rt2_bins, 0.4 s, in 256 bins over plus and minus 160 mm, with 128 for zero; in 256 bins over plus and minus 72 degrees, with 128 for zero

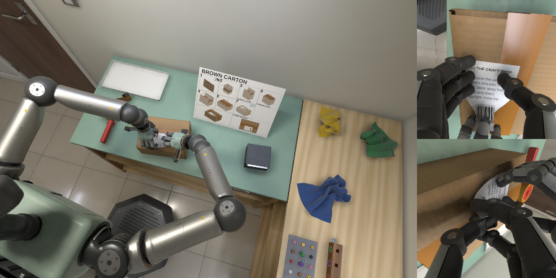R 532 -101 139, 1 72 -69, -26 67 70, 0, tips 0 4 143, 23 -10 139, 0 18 150, -23 -12 138. L 508 -24 123, -1 -3 -100, 96 28 -2, 30, tips 0 24 145, 23 -23 146, 0 -23 147, -23 -24 146. Base. Camera 256 -444 1224, 31 15 -94, 42 -91 0

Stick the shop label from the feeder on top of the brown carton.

0 131 119 152 103 120 129 221 128 111 129 128 143 133 128 132 126 128 144 133 128 128 128 128 128 128 193 128 128 128 128 128 128 128 128 128 128 129 128 128 128 128
